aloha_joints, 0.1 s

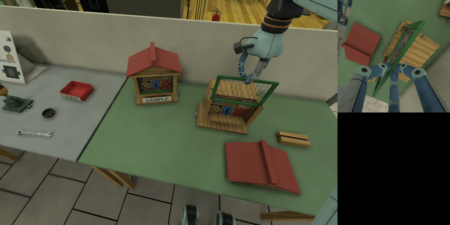R joints -5 12 70 -1 90 6, 480 36 303, -4 -1 -100, 100 -1 -4, 2, tips 0 -14 146, 5 4 146, -5 4 145. Torso joints 157. Base. Camera 56 224 600, 61 12 -79, 19 -98 0
[-0.085, 0.207, 1.213, -0.023, 1.565, 0.097, 0.02, 0.000, -0.014, 0.146, 0.005, 0.004, 0.146, -0.005, 0.004, 0.145, 0.157, 0.000, 0.000, 0.000]

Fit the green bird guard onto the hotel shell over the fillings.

[-0.085, 0.206, 1.247, -0.023, 1.533, 0.097, 0.11, 0.000, 0.007, 0.134, -0.018, -0.011, 0.127, 0.017, -0.010, 0.127, 0.157, 0.000, 0.000, 0.000]
